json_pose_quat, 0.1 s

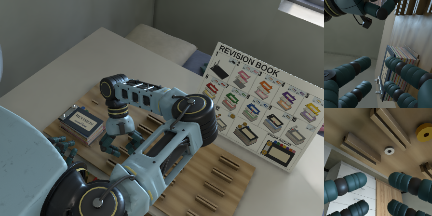R 339 -108 77, -39 -38 -84, 69 -72 0, 21, tips 19 -19 109, 19 19 109, -19 19 109, -19 -19 109. L 266 45 105, 99 -7 -10, -11 -17 -98, 17, tips 19 17 131, 19 -16 131, -19 -16 131, -19 16 131. Base. Camera -67 -373 897, 60 24 -77, 47 -88 9
{"right": {"position": [0.339, -0.108, 0.077], "rotation": [0.106, 0.889, 0.360, -0.263], "gripper": 0.021, "thumb": [0.019, -0.019, 0.109], "index": [0.019, 0.019, 0.109], "middle": [-0.019, 0.019, 0.109], "ring": [-0.019, -0.019, 0.109]}, "left": {"position": [0.266, 0.045, 0.105], "rotation": [0.413, -0.553, 0.493, -0.530], "gripper": 0.017, "thumb": [0.019, 0.017, 0.131], "index": [0.019, -0.016, 0.131], "middle": [-0.019, -0.016, 0.131], "ring": [-0.019, 0.016, 0.131]}, "base": [0.000, 0.000, 0.000]}

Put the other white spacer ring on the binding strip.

{"right": {"position": [0.330, -0.132, 0.065], "rotation": [0.068, 0.931, 0.230, -0.276], "middle": [-0.019, 0.018, 0.109], "ring": [-0.019, -0.018, 0.109]}, "left": {"position": [0.266, 0.044, 0.105]}}
